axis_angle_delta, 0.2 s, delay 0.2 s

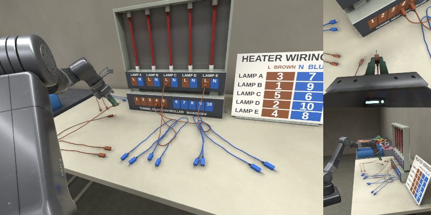R 758 133 109, 32 -29 -90, -67 -74 0, 12. Base. Camera 45 -176 430, 89 8 -45, 5 -99 -9

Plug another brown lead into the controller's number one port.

position: 1.7 -5.9 -3.2; rotation: -0.02 -0.01 1.00 20.7; gripper: 0.0
base: 0.0 0.0 0.0
